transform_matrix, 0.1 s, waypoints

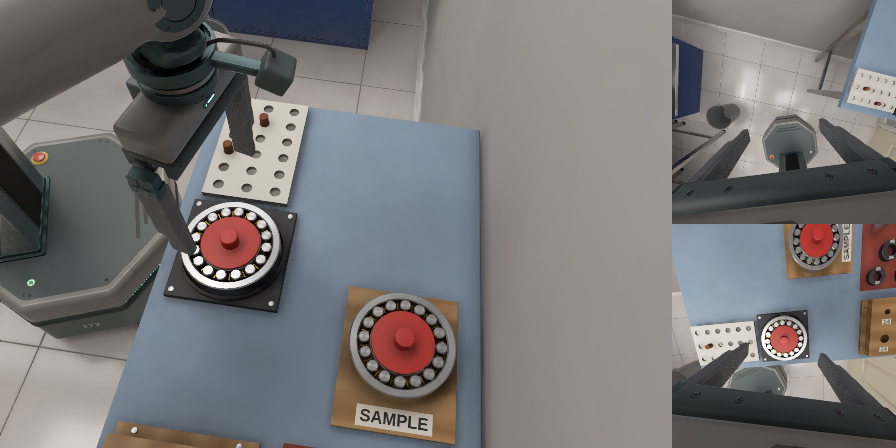R 469 -533 158, 1 0 -100, -57 -82 -1, 128. L 520 -14 252, 0 0 -100, 0 -100 0, 128. Camera 511 -854 620, 15 48 -87, 97 -23 4
right matrix: 0.822 -0.570 0.005 0.469 -0.570 -0.822 0.005 -0.533 0.002 -0.007 -1.000 0.158; gripper: 0.128
left matrix: 1.000 0.001 -0.002 0.520 0.001 -1.000 0.002 -0.014 -0.002 -0.002 -1.000 0.252; gripper: 0.128

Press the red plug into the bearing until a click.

done
